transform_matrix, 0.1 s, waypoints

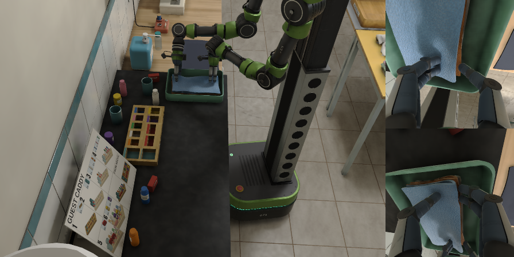R 503 -175 52, 4 17 -98, -20 -96 -18, 33, tips 0 -26 145, 12 24 146, -12 25 146. L 316 -146 51, 3 17 -98, -20 -96 -17, 33, tips 0 26 145, 12 -25 147, -12 -25 147. Base. Camera 653 1426 1416, -10 -66 -74, -99 13 2
right matrix: 0.979 -0.198 0.040 0.503 -0.202 -0.964 0.172 -0.175 0.004 -0.176 -0.984 0.052; gripper: 0.033; thumb: 0.000 -0.026 0.145; index: 0.012 0.024 0.146; middle: -0.012 0.025 0.146
left matrix: 0.980 -0.197 0.034 0.316 -0.200 -0.965 0.171 -0.146 -0.001 -0.174 -0.985 0.051; gripper: 0.033; thumb: 0.000 0.026 0.145; index: 0.012 -0.025 0.147; middle: -0.012 -0.025 0.147
base: 0.000 0.000 0.000

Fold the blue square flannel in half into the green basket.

right matrix: 0.980 -0.196 0.038 0.503 -0.200 -0.966 0.167 -0.176 0.004 -0.171 -0.985 0.051; gripper: 0.037; thumb: 0.000 -0.028 0.145; index: 0.012 0.027 0.147; middle: -0.012 0.026 0.147
left matrix: 0.980 -0.197 0.030 0.316 -0.199 -0.966 0.165 -0.147 -0.003 -0.168 -0.986 0.052; gripper: 0.038; thumb: 0.000 0.028 0.146; index: 0.012 -0.028 0.147; middle: -0.012 -0.028 0.146
